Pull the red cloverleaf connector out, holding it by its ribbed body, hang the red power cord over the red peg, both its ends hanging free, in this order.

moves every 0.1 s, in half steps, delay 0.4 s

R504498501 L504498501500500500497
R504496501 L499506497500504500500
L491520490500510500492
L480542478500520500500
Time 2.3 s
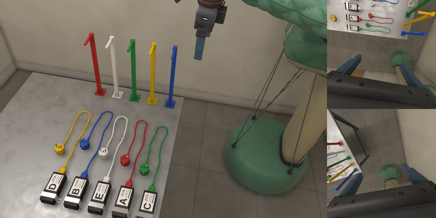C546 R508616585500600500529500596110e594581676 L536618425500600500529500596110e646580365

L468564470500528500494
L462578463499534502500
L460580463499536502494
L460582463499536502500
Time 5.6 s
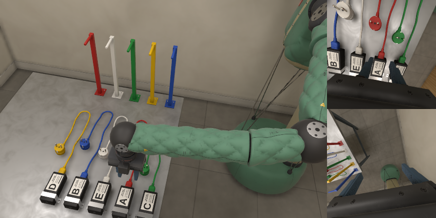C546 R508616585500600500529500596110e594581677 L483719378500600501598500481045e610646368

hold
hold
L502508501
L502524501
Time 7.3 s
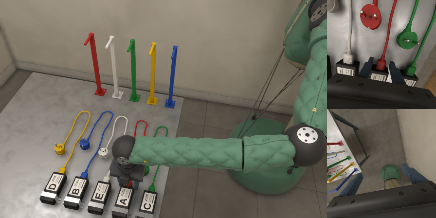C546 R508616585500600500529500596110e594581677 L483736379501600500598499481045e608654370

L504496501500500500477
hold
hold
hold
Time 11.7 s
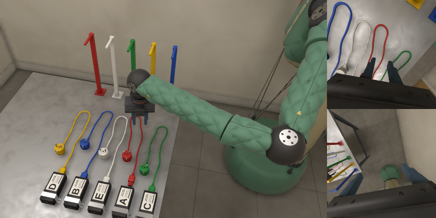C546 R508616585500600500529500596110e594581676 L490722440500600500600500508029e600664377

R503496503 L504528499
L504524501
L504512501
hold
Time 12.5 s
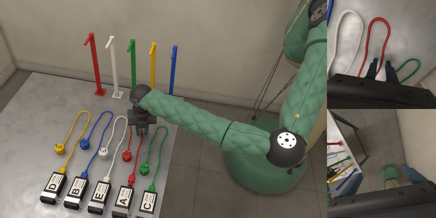C546 R508616585500600500529500596110e594581676 L492738439500600501599500512023e602668377

hold
hold
hold
hold
hold
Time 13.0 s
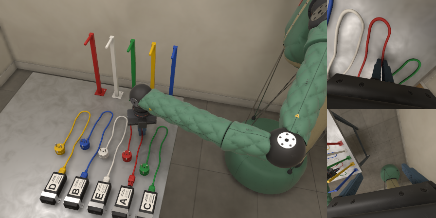C546 R508616585500600500529500596110e594581676 L492738439500600501599499512005e602668377

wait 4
L503468499
L501436498499498502500
L500410500
L501400503500498500500
L497390501
L495392502500496500500
L491392501500494500500
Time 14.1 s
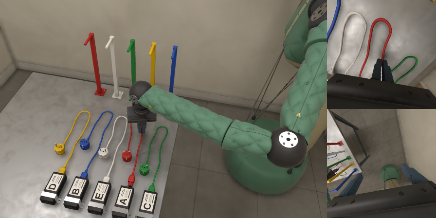C546 R508616585500600500529500596110e594581676 L491731439500600500599500513005e602665376

L485392499500492500500
L477394498502488501500
L471398498502486501500
L468404501500486500500
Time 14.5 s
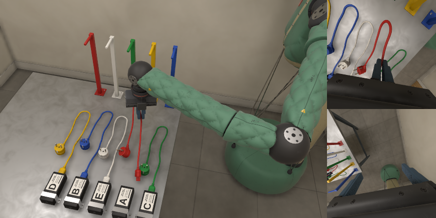C546 R508616585500600500529500596110e594581676 L490709439499600500599501515005e600659375

L466410505500484500500
L465416515500482500500
L464420523499480502500e433502552
L458432534499476502500e433488552
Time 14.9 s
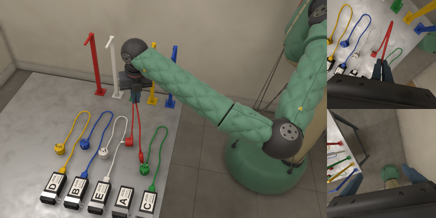C546 R508616585500600500529500596110e594581676 L485687439499600502597500523005e595658378

L452444540501474503500e434470549
L442458545501474503500e433462551
L433466544501472503500e435452551
L423472543501468503500e435450558
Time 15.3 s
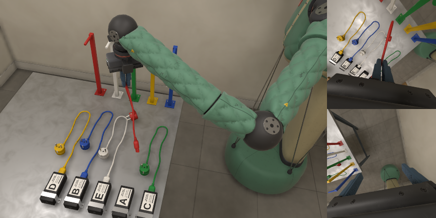C546 R508616585500600500529500596110e594581676 L477669441499600502593500536005e583658387

L419476537503466503500e432460567
L424482535503464503500e433482574
L432486531501464504500e442494573
L444490533501464504500
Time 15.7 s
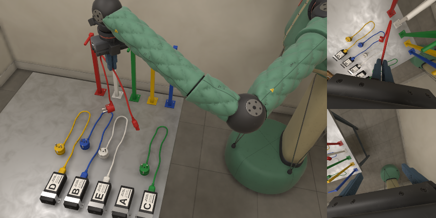C546 R508616585500600500529500596110e594581676 L463660451498600502584500554005e570649395

L455490537501464503500
L464492542501464503500
L471494545501464503500
L478500543501466503500
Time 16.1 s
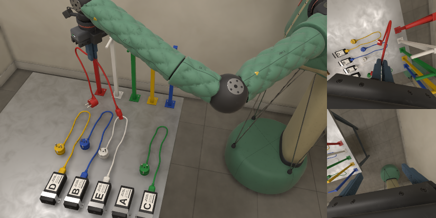C546 R508617585500600500529500596110e594581676 L446657458496600503567500575005e558642408

L481504536501470503500
L491500520501482503500
L499498508
R504496499
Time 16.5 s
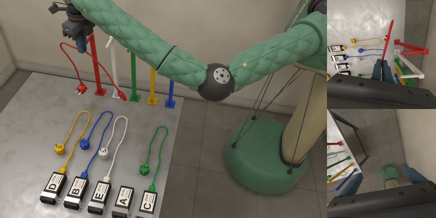C546 R508616585500600500529500596110e594581677 L437655466494600503544500590005e551642418

hold
hold
R503498503
hold
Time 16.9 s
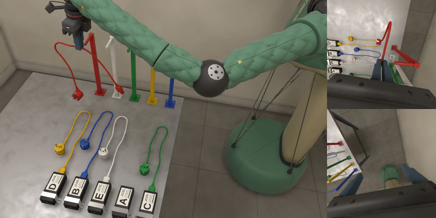C546 R508616585500600500529500596110e594581676 L434657471493600502530500595005e549643422

hold
L504494501
hold
hold
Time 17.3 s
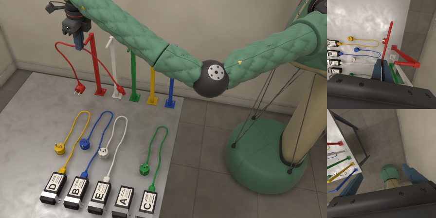C546 R508616585500600500529500596110e594581676 L434657471493600502531500595005e549643422

hold
hold
hold
hold
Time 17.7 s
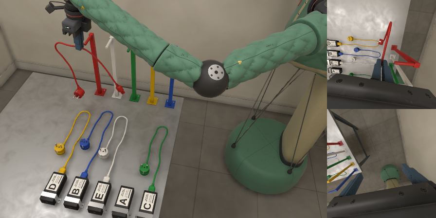C546 R508616585500600500529500596110e594581676 L434657471493600502531500595005e549643422

hold
hold
hold
hold
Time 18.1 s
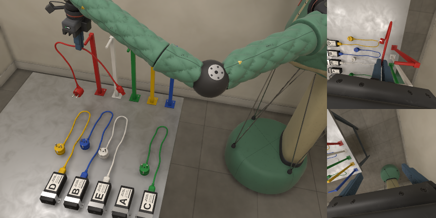C546 R508616585500600500529500596110e594581676 L434657471493600502531500595005e549643422

hold
hold
L508496513
L510498527498500499500
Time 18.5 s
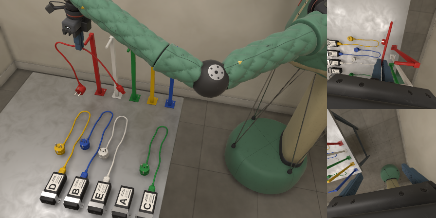C546 R508616585500600500529500596110e594581676 L434657471493600502531500595005e549643422

L510498531
L509496533
L509496533
L509496533
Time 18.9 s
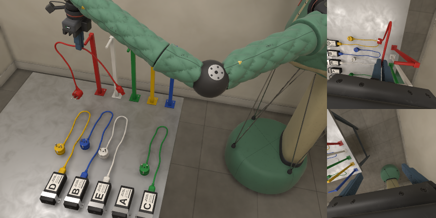C546 R508616585500600500529500596110e594581676 L434657472493600503531500595005e549643423

L508496531
L509496529
L510498531e487498525
L509498529e487498525
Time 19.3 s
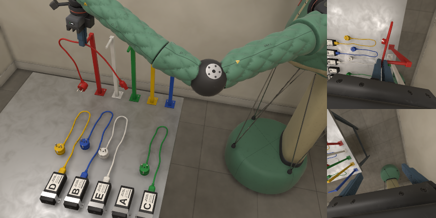C546 R508616585500600500529500596110e594581676 L436657479493600501531501595005e547644425

L507496517
hold
L503496503
hold
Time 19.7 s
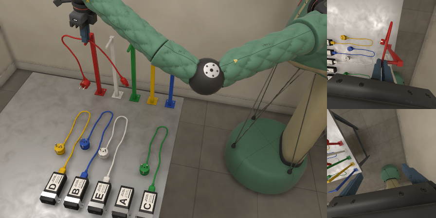C546 R508616585500600500529500596110e594581676 L437658485493600502531501595005e546644427

hold
hold
hold
hold
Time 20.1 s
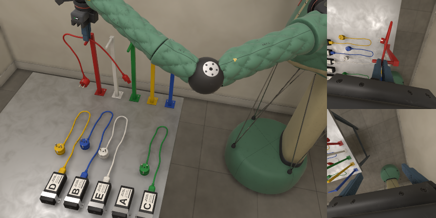C546 R508616585500600500529500596110e594581676 L437658487493600502531501595005e546644428

hold
hold
hold
L504496501500498500513
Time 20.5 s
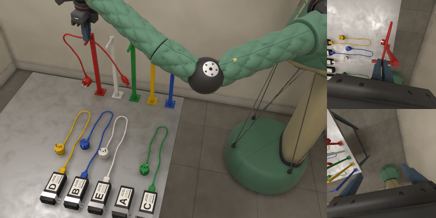C546 R508616585500600500529500596110e594581676 L437658488493600502531501595005e546644428

hold
hold
hold
hold
